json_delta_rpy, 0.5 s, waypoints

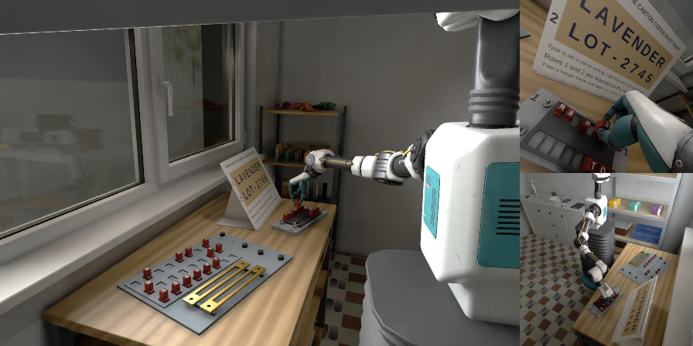R 400 -752 85, 0 1 -100, 92 -38 0, 5, tips 15 32 124, 16 59 126, 7 44 70, -10 41 61, -21 40 56. Base. Camera 254 582 544, 22 -94 -25, -97 -23 2

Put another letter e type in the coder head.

{"arm": {"position": {"x": 0.0, "y": 0.4, "z": -6.3}, "rotation": {"roll": -0.1, "pitch": 0.1, "yaw": -0.1}, "grip": 0.00, "thumb": {"thumb_x": 0.2, "thumb_y": 4.3, "thumb_z": -1.0}, "index": {"index_x": 0.1, "index_y": -4.1, "index_z": -1.1}, "middle": {"middle_x": -0.1, "middle_y": -0.1, "middle_z": -0.2}, "ring": {"ring_x": -0.1, "ring_y": 0.1, "ring_z": -0.2}, "little": {"little_x": 0.3, "little_y": 0.0, "little_z": -0.1}}, "base": {"forward": 0.0, "left": -0.1, "turn_left": 0.0}}
